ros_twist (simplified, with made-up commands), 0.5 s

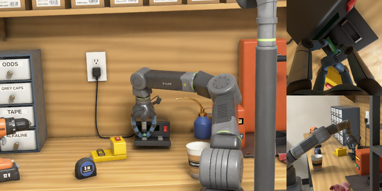R 233 -580 64, 0 -27 -96, -1 96 -27, 0, tips 0 -35 147, 13 3 150, 0 -21 94, -13 2 150. Camera 265 1324 611, -2 -98 -20, -100 3 -4

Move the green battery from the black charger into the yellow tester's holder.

twist: {linear: {x: 0.000, y: -0.001, z: 0.003}, angular: {x: 0.00, y: 0.00, z: 0.00}}
gripper: {position: 0.000}
thumb: {thumb_x: 0.000, thumb_y: 0.000, thumb_z: 0.000}
index: {index_x: 0.000, index_y: 0.000, index_z: 0.000}
middle: {middle_x: 0.000, middle_y: 0.000, middle_z: 0.000}
ring: {ring_x: 0.000, ring_y: 0.000, ring_z: 0.000}
